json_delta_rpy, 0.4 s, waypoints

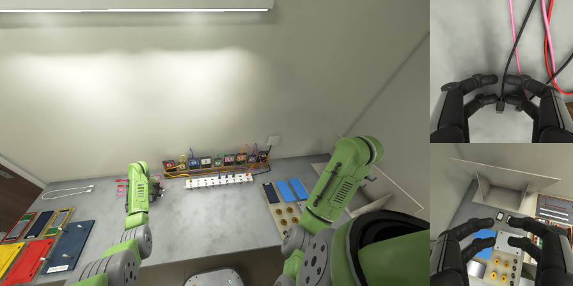R 357 -589 331, 16 -62 -77, -97 -26 0, 20, tips 19 -18 131, 18 18 131, -18 18 130, -18 -18 131. L 559 283 -3, 0 0 -100, 98 -20 0, 9, tips 19 12 131, 18 -13 131, -18 -13 130, -18 13 131. Base. Camera 114 -14 809, 71 -11 -69, -15 -99 0

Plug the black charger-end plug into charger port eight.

{"right": {"position": {"x": 0.1, "y": 0.1, "z": 0.2}, "thumb": {"thumb_x": 0.4, "thumb_y": -0.6, "thumb_z": 0.0}, "index": {"index_x": 0.0, "index_y": 0.5, "index_z": -0.3}, "middle": {"middle_x": 0.0, "middle_y": -0.7, "middle_z": -0.5}, "ring": {"ring_x": 0.0, "ring_y": 0.7, "ring_z": -0.3}}, "left": {"position": {"x": -1.1, "y": -0.1, "z": -2.6}, "rotation": {"roll": 0.0, "pitch": 0.2, "yaw": 0.0}, "grip": 0.00, "thumb": {"thumb_x": 0.0, "thumb_y": -5.0, "thumb_z": -0.2}, "index": {"index_x": 0.0, "index_y": 7.9, "index_z": -0.2}, "middle": {"middle_x": 0.0, "middle_y": 0.3, "middle_z": -0.2}, "ring": {"ring_x": 0.0, "ring_y": -7.6, "ring_z": -0.2}}, "base": {"forward": 0.0, "left": -0.1, "turn_left": 0.0}}
